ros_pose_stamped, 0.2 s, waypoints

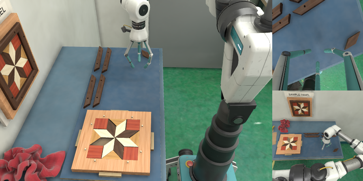R 375 -323 65, 0 4 -100, -86 -51 -2, 54, tips 0 -33 199, 29 17 199, -29 17 199. Base. Camera 336 621 799, 4 -72 -70, -100 -4 -2
pose: {position: {x: 0.3748, y: -0.3235, z: 0.0654}, orientation: {x: -0.869, y: 0.495, z: 0.009, w: 0.016}}
gripper: {position: 0.0537}
thumb: {thumb_x: 0.0000, thumb_y: -0.0331, thumb_z: 0.1991}
index: {index_x: 0.0288, index_y: 0.0168, index_z: 0.1993}
middle: {middle_x: -0.0288, middle_y: 0.0169, middle_z: 0.1995}
base: {forward: 0.0000, left: 0.0000, turn_left: 0.000}

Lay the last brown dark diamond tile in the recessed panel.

pose: {position: {x: 0.3590, y: -0.3933, z: 0.0650}, orientation: {x: -0.865, y: 0.502, z: 0.005, w: 0.008}}
thumb: {thumb_x: 0.0000, thumb_y: -0.0332, thumb_z: 0.1991}
index: {index_x: 0.0291, index_y: 0.0169, index_z: 0.1993}
middle: {middle_x: -0.0284, middle_y: 0.0167, middle_z: 0.1988}
base: {forward: -0.0001, left: 0.0001, turn_left: 0.000}
